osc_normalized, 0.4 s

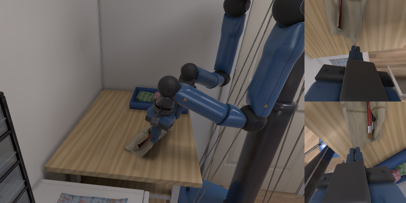R 330 -6 106, 15 1 -99, 86 -50 12, 7. L 438 198 116, 14 -5 -99, -85 50 -15, 2. Base. Camera 480 828 583, -3 -90 -44, -100 0 6

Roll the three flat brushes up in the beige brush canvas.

[0.141, -0.083, 0.106, 0.003, -0.054, -0.006, 0.89, 0.155, -0.090, 0.117, -0.025, -0.050, -0.001, 0.94, 0.000, 0.000, 0.000]
